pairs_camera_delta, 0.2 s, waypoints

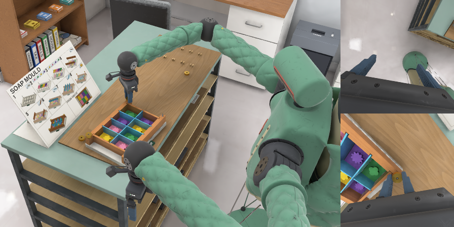R -194 -72 1830, -5 73 68, -45 -63 63, 25. L -92 269 1210, -4 73 68, 32 -64 70, 110. Base. Camera 1289, 5 -73 -68

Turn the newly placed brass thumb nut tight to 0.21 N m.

R: position x=+0 y=+0 z=+0 rotation rx=-2.1 ry=+33.4 rz=+31.2 grip=-25 | L: position x=+0 y=+0 z=+0 rotation rx=+0.0 ry=-0.1 rz=+0.1 | base forward=+0 left=+0 turn_left=+0.0
